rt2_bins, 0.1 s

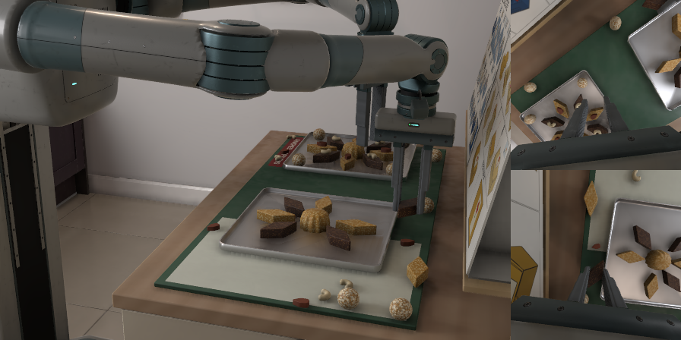R 737 10 58, 1 0 -100, -100 2 -1, 29. L 626 264 95, 0 0 -100, -44 -90 0, 38. Base. Camera 815 -1118 518, -29 90 -34, 95 31 0

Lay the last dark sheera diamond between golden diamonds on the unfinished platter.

0 112 129 128 129 128 114 199 128 128 128 128 128 128 179 128 128 128
